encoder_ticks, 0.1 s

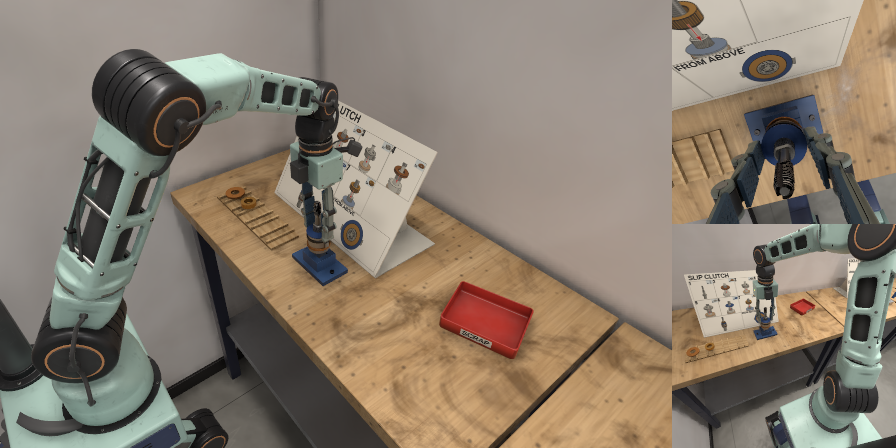R joints 24 24 44 98 -18 65 -156, 500 82 117, 0 0 -100, 2 -100 0, 51. Torso joints 278. Base. Camera 63 -564 722, 47 63 -61, 80 -60 0
2322,2319,2544,3161,1846,2793,268,51,278,0,0,2048

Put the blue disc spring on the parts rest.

2322,2319,2544,3161,1846,2793,268,41,278,0,0,2048
